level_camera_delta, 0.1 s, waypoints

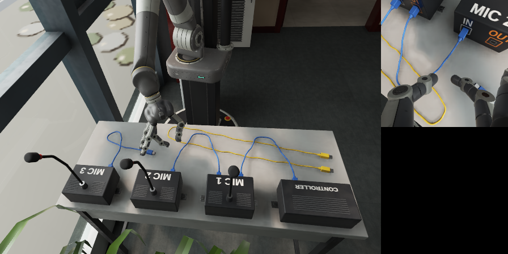R -138 760 615, 27 88 -39, -93 13 -35, 27, tips 0 -27 176, 30 123 159, 0 24 178, -30 123 158. Base. Camera 831, -6 74 67, 100 8 0

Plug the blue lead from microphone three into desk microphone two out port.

R433501501495454506499t500501499i500503498m500500500r500501499 B500500500
